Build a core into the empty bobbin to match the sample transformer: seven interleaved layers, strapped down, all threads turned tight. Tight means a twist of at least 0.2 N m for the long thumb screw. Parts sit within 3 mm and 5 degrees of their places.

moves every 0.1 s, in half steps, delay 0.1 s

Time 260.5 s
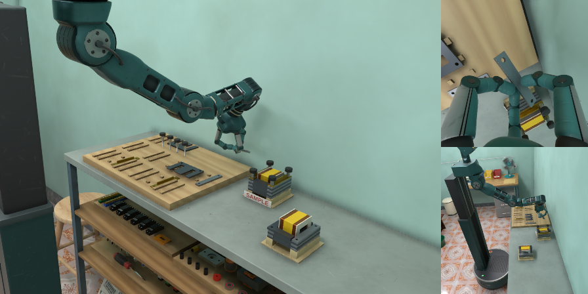C521 R518637599517597518598485489008t500492628i518511640m493504629e476580544

R600474437498474479500
R595476430495474479500
R589478425491474478500
R583480416488472478500
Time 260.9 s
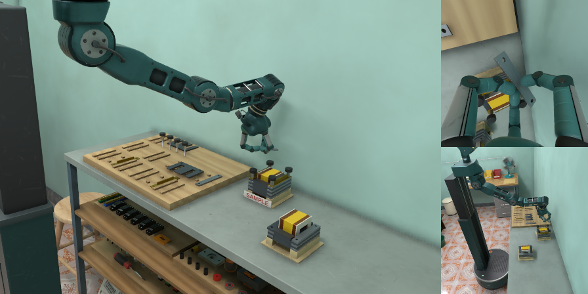C521 R540632586528594521595470507008t500492628i518511640m493504629e486571539

R576482410487472479500
R567488401484470482500
R560490397480470487500
R548496392476468491500
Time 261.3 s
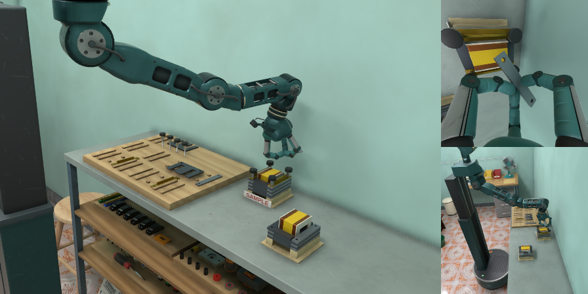C521 R557628566537591519586459530008t500492628i518511640m493504629e492568531

R537502387473466494500
R523512385473464500500
R513516383473462505500
R500520383472460512500
